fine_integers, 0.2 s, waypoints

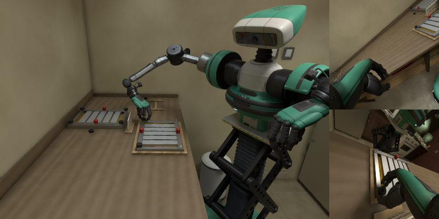R 350 -482 52, 1 0 -100, -49 87 0, 35, tips 15 22 124, 24 72 125, 6 72 125, -10 40 66, -21 39 59. L 327 310 284, -1 0 -100, -88 48 1, 16, tips 15 -31 125, 23 -61 126, 7 -62 126, -10 -40 66, -21 -39 59. Base. Camera 844 552 573, -49 -79 -38, -86 52 3
35004,-48170,5156,-7858,30350,20,3462,1471,2213,12441,2396,7170,12509,641,7181,12504,-951,3995,6628,-2090,3914,5924,32738,31017,28430,15993,-26914,-99,1558,1548,-3118,12483,2328,-6150,12572,670,-6203,12564,-998,-4006,6586,-2149,-3923,5912,0,0,0

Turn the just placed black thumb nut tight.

35043,-48024,5054,-19086,24872,68,3556,1408,2209,12442,2352,7199,12537,643,7185,12501,-952,3996,6628,-2162,3921,5886,32722,31020,28425,15947,-26951,-154,1565,1534,-3135,12499,2312,-6063,12476,666,-6138,12468,-1003,-3999,6586,-2085,-3935,5752,2,-46,3
